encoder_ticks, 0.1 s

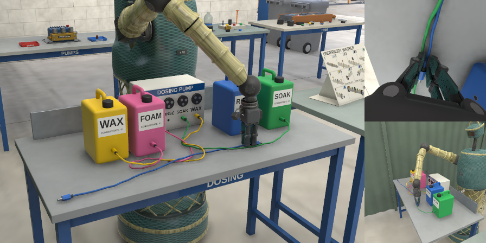R joints 115 12 35 92 124 42 158, 786 -33 25, 2 6 -100, -96 27 0, 16. Torso joints 694. Base. Camera 2029 -1114 719, -80 49 -35, 52 85 1
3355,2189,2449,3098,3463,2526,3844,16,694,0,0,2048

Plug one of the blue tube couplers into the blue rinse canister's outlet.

3357,2202,2465,3100,3456,2545,3781,0,694,0,0,2048
